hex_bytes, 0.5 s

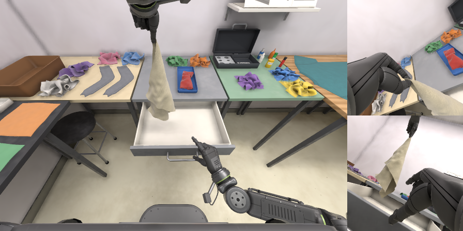R 84 462 226, -50 50 70, -11 -85 52, 53, tips 12 -5 105, 12 84 105, 5 36 63, -8 34 56, -18 33 50. L -61 125 412, -3 96 26, 20 27 -94, 0, tips 12 -36 102, 14 -43 104, 5 -38 52, -9 -36 47, -18 -35 43. Base. Head 0 49. Camera 1268, 0 75 66, 100 0 0

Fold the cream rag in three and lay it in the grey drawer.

6C994F78A96A9F19C79DF80E8C78098107238088008007E88017FF7EA7FE7FC7DF8118607B98CC95CBF7FFF800800800800800800800800800800800800800800800800800800800800
